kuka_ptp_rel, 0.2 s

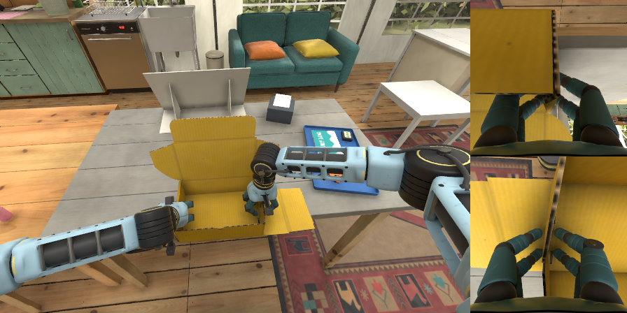R joints 78 33 -102 92 -101 72 151, 469 -120 800, 0 0 -100, -3 100 0, 16, tips 18 -16 131, 19 16 131, -19 15 129, -19 -17 130. L joints 51 47 -84 123 -162 77 171, 465 127 832, 61 -1 -79, 2 100 0, 5, tips 19 12 129, 19 -9 129, -19 -9 129, -19 11 129. Torso joints 691. Base. Head -6 46. Camera 134 -8 1392, 69 -7 -72, -10 -99 0

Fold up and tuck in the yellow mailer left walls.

R: PTP_REL {A1 0.93, A2 0.58, A3 0.50, A4 1.13, A5 0.62, A6 1.03, A7 0.20}
R: GRIP(18.5)
R: SET_middle({middle_x 0.0, middle_y -0.1, middle_z 1.0})
L: GRIP(0.0)
